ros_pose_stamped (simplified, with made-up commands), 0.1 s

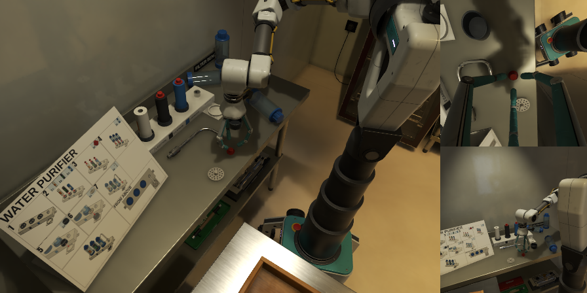R 402 -69 59, 0 0 -100, -50 86 0, 38, tips 0 -25 199, 22 13 199, -22 12 200. Base. Camera 270 683 884, 15 -65 -74, -97 -23 0
pose: {position: {x: 0.4024, y: -0.0689, z: 0.0592}, orientation: {x: -0.261, y: 0.965, z: 0.000, w: 0.000}}
gripper: {position: 0.0380}
thumb: {thumb_x: 0.0000, thumb_y: -0.0254, thumb_z: 0.1992}
index: {index_x: 0.0220, index_y: 0.0126, index_z: 0.1993}
middle: {middle_x: -0.0222, middle_y: 0.0125, middle_z: 0.1996}
base: {forward: 0.0000, left: 0.0000, turn_left: 0.000}

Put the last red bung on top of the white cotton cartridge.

pose: {position: {x: 0.4040, y: -0.0686, z: 0.0422}, orientation: {x: -0.261, y: 0.965, z: 0.001, w: 0.001}}
gripper: {position: 0.0383}
thumb: {thumb_x: 0.0000, thumb_y: -0.0248, thumb_z: 0.1991}
index: {index_x: 0.0223, index_y: 0.0134, index_z: 0.1993}
middle: {middle_x: -0.0223, middle_y: 0.0124, middle_z: 0.1996}
base: {forward: -0.0001, left: 0.0000, turn_left: 0.000}
